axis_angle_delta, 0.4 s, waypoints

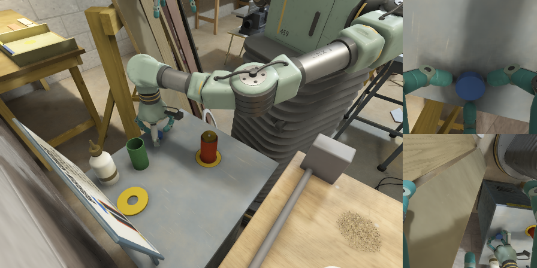R 359 -363 305, 0 0 -100, 0 100 0, 142, tips 0 -82 147, 71 41 147, -71 41 147. L 563 -62 15, 0 0 -100, 34 94 0, 48, tips 0 32 133, 28 -16 133, -27 -16 132. Base. Camera 677 446 523, -35 -62 -71, -88 48 1

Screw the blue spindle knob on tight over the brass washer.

right position: 0.0 0.0 0.0; rotation: -0.70 -0.71 0.03 0.1
left position: 0.0 0.0 -0.5; gripper: 4.8; thumb: 0.0 0.0 0.0; index: 0.1 0.0 0.1; middle: 0.0 0.0 0.0
base: 0.0 0.0 0.0
